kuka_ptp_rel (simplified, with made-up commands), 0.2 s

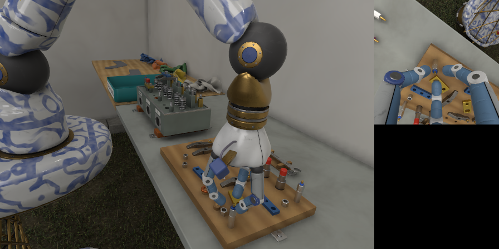R joints 32 32 -17 103 13 46 -148, 387 -326 69, 0 1 -100, -5 100 1, 24, tips 0 -20 147, 17 10 147, -17 10 147. Torso joints 515. Base. Camera 163 -577 354, 41 82 -41, 90 -43 4

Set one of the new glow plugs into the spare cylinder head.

PTP_REL {A1 0.14, A2 0.39, A3 0.13, A4 -0.02, A5 0.13, A6 -0.37, A7 -0.12}
GRIP(24.5)
